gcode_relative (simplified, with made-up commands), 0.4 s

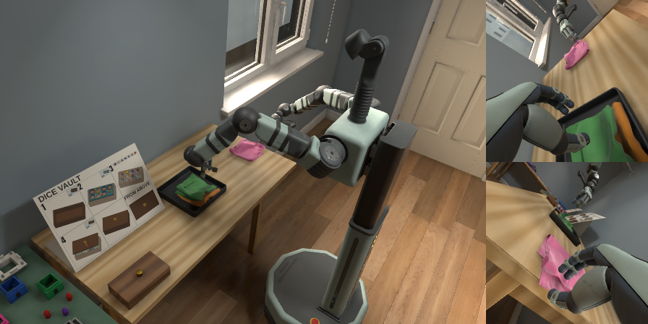R 530 -202 28, 5 42 -91, 14 90 42, 26, tips 13 21 104, 20 60 105, 6 60 105, -8 34 54. L 518 291 143, 3 -8 -100, -34 94 -9, 40, tips 13 -13 104, 20 -66 105, 5 -66 105, -9 -33 55. Base. Camera -263 1276 1194, 41 -67 -62, -82 -57 8

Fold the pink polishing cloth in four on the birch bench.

T1 G91 G1 X1.4 Y-2.6 Z-7.0 A5.3 B-0.6 C-0.2 S29.6
T1 M100 (index) -0.4 -1.1 -0.1
T2 G91 G1 X0.0 Y-0.3 Z0.1 A0.0 B0.0 C0.0 S40.0
